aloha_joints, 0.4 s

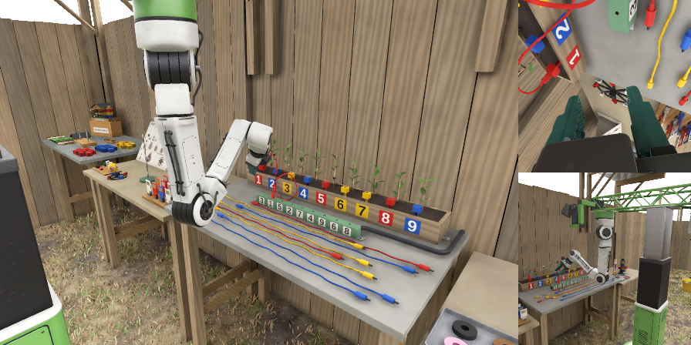R joints -56 -4 41 132 27 -89 102, 751 136 179, 45 55 -71, -83 -5 -56, 44. Torso joints 572. Base. Camera -93 -712 538, 68 67 -30, 70 -72 -2
[-0.975, -0.078, 0.721, 2.306, 0.472, -1.553, 1.781, 0.47, 0.572, 0.000, 0.000, 0.000]

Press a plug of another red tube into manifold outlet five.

[-0.883, -0.006, 0.765, 2.160, 0.714, -1.586, 2.156, 0.47, 0.572, 0.000, 0.000, 0.000]
